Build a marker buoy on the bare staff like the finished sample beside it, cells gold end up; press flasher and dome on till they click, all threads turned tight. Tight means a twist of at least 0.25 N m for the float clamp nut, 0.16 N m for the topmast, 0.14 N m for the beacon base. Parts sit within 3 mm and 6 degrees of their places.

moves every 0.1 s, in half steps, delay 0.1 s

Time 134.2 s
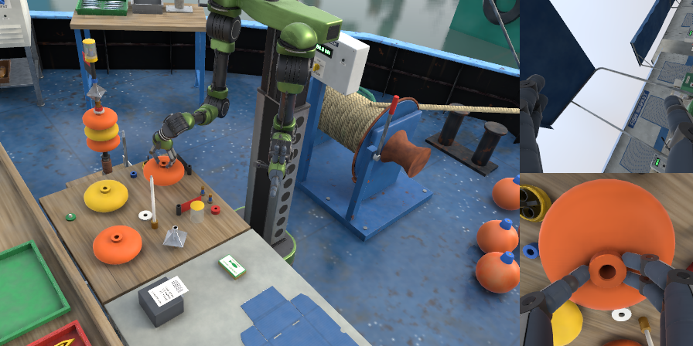C539 R424812641500600499595500468032t500475644i512525646m488524646e477778711 L536722524489442420492581442126t500575645i512426647m488426647e554776657

R402410606502518500500
R395426617502520500500
R391446625502520500500
R390464631500520500500
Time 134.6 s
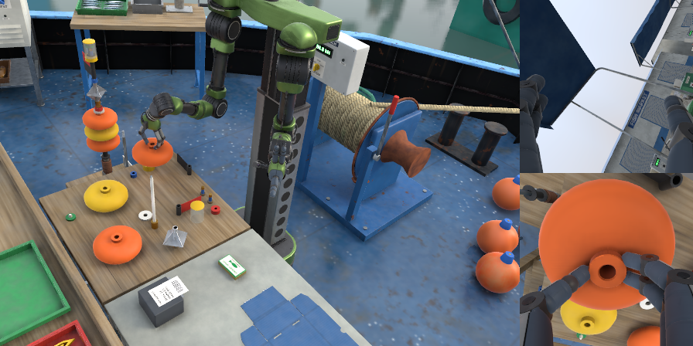C539 R409799657500600500591500458032t500475644i512525646m488524646e475778711 L536722524489442420492581442126t500575645i512426647m488426647e554776657

R390484635500522502500 L502498502
R391496639502522502500
R393504641502522502500
R393506641502524502500
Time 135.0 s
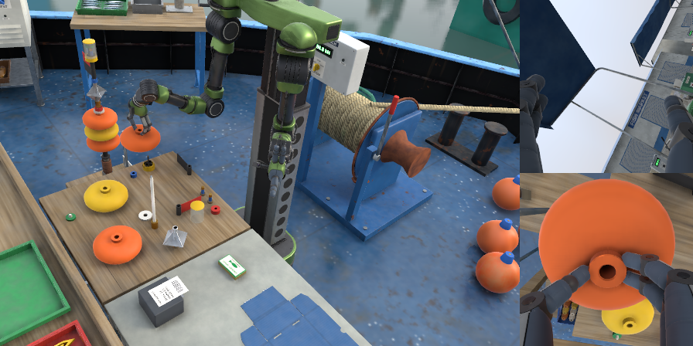C539 R392796677500600499586499448032t500475644i512525646m488524646e471778712 L536722524489442420492581442126t500575645i512426647m488426647e554776657

R397508640502524502500
R400508636502526502500
R411514625502524500500
R420518609500524500500
